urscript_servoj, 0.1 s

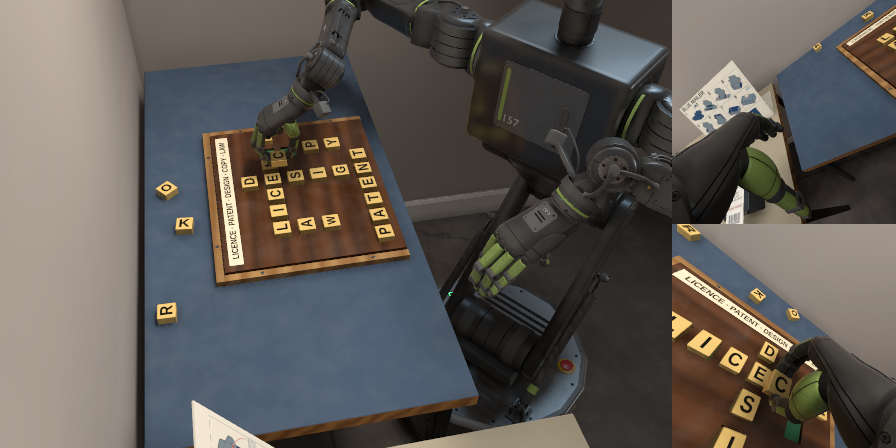R joints 100 106 -111 136 44 -75 78, 324 -450 76, 0 0 -100, 77 -64 0, 29, tips 15 25 124, 24 69 125, 7 69 125, -10 42 56, -22 42 51. L joints 99 58 -78 130 79 -74 46, 402 141 221, 1 0 -100, -87 50 -1, 96, tips 15 12 123, 21 -106 124, 4 -106 125, -13 -107 122, -28 -104 102. Torso joints 363. Base. Camera 1100 395 1016, -53 -46 -71, -66 75 0
servoj([1.7523, 1.8428, -1.9325, 2.3768, 0.7689, -1.3027, 1.3688]) # right
rq_move(178) # right
set_thumb([0.015, 0.025, 0.124]) # right
set_index([0.024, 0.069, 0.125]) # right
set_middle([0.007, 0.069, 0.125]) # right
set_ring([-0.010, 0.042, 0.056]) # right
set_little([-0.022, 0.042, 0.051]) # right
servoj([1.7208, 1.0123, -1.3688, 2.2776, 1.3845, -1.2978, 0.7989]) # left
rq_move(0) # left
set_thumb([0.015, 0.012, 0.123]) # left
set_index([0.021, -0.106, 0.124]) # left
set_middle([0.004, -0.106, 0.125]) # left
set_ring([-0.013, -0.107, 0.122]) # left
set_little([-0.028, -0.104, 0.102]) # left
set_torso([0.363])
set_base([0.000, 0.000, 0.0000])

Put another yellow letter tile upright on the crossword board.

servoj([1.7523, 2.0126, -1.9246, 2.2852, 0.8149, -1.1464, 1.1092]) # right
rq_move(216) # right
set_thumb([0.016, 0.040, 0.121]) # right
set_index([0.022, 0.061, 0.124]) # right
set_middle([0.006, 0.061, 0.123]) # right
set_ring([-0.010, 0.042, 0.057]) # right
servoj([1.7212, 1.0116, -1.3691, 2.2776, 1.3837, -1.2986, 0.7990]) # left
set_base([0.000, 0.000, -0.0002])
